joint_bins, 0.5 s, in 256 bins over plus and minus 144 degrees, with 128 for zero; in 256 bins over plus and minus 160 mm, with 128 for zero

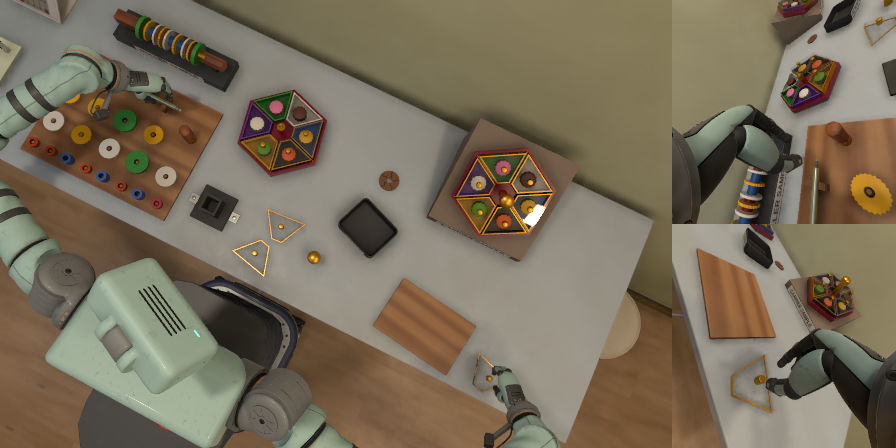R joints 137 135 -136 76 152 -78 -53, 333 -646 74, 1 0 -100, 87 50 0, 11, tips 13 23 104, 13 56 105, 5 36 62. L joints 62 90 -40 101 127 -69 -1, 543 323 151, 0 0 -100, -69 72 0, 11, tips 13 -22 105, 13 -57 106, 6 -36 62. Torso joints 150. Base. Camera 302 -224 1279, 15 5 -99, 46 -89 2

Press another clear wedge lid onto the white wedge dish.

134 129 121 126 126 129 125 35 128 128 128 128 128 128 128 128 128 128 128 128 128 128 128 128 37 128 128 128 128 128 128 128 128 128 126 128 128 128
